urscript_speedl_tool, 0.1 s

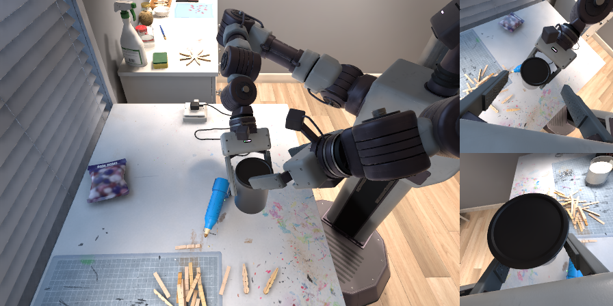R 67 531 377, 16 64 -75, -98 0 -21, 78. L 102 406 342, -43 76 48, 74 0 67, 104. Camera 1484, 2 73 68, 100 -3 0

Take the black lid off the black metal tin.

speedl(in_tool([0.000, 0.000, 0.000, 0.00, 0.00, 0.00]), a=5) # right
rq_move(98) # right
speedl(in_tool([-0.002, 0.001, 0.082, 0.00, 0.00, 0.00]), a=5) # left
rq_move(0) # left
